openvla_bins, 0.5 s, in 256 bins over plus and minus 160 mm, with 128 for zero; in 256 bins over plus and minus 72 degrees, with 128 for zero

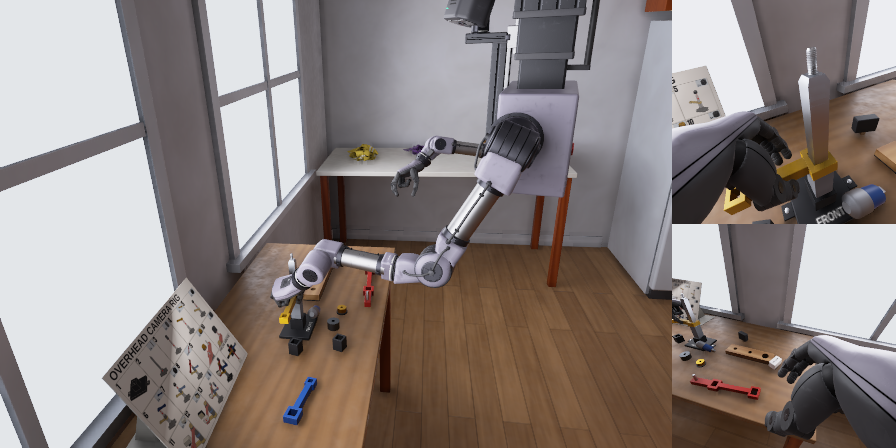R 272 -122 1839, -8 99 -8, -97 -5 25, 48, tips 15 16 124, 23 78 126, 5 79 125, -11 40 66, -27 38 59. L -139 233 1439, 9 68 73, 98 6 -18, 28, tips 15 -25 124, 22 -68 125, 5 -68 125, -12 -42 61, -27 -39 56. Base. Camera 897, -5 -92 -38

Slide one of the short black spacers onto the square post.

128 128 128 128 128 128 127 128 128 128 128 128 128 128 128 128 128 128 128 128 128 128 149 114 107 128 112 121 105 128 132 128 128 124 128 128 124 128 128 129 130 128 128 130 128 128 128
